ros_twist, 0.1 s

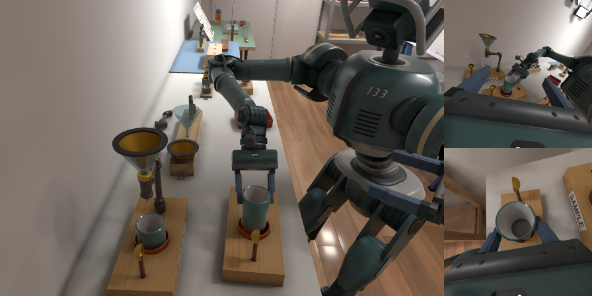R 431 44 135, 26 61 -74, 91 -41 -1, 67. L 331 283 344, 40 -92 -7, -91 -40 6, 110. Base. Camera 796 559 669, -39 -75 -53, -90 44 3

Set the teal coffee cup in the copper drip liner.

right_twist: {linear: {x: 0.003, y: 0.002, z: -0.111}, angular: {x: 0.00, y: 0.00, z: 0.00}}
right_gripper: {position: 0.057}
left_twist: {linear: {x: 0.000, y: 0.000, z: 0.000}, angular: {x: 0.00, y: 0.00, z: 0.00}}
left_gripper: {position: 0.110}
cmd_vel: {linear: {x: 0.000, y: 0.000}, angular: {z: 0.00}}
